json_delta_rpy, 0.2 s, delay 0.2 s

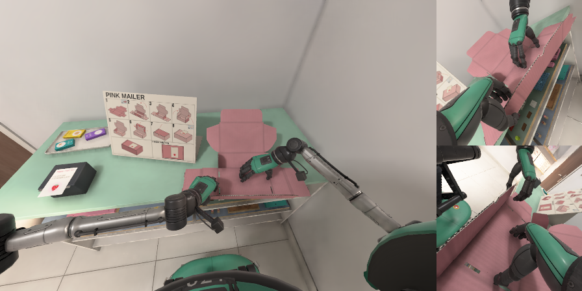R 420 -225 15, 5 2 -100, 7 100 2, 96, tips 15 -9 123, 21 106 124, 4 106 125, -13 107 122, -28 104 102. L 361 -22 38, 16 -9 -98, -81 56 -18, 36, tips 15 -22 124, 21 -72 125, 4 -74 125, -12 -75 122, -27 -77 110. Base. Head -8 42. Camera 120 -11 573, 67 -10 -73, -14 -99 1

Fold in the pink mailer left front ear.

{"right": {"grip": 0.89}, "left": {"position": {"x": 10.8, "y": -2.2, "z": 2.3}, "rotation": {"roll": 0.0, "pitch": -0.2, "yaw": -1.7}, "grip": 0.41}}
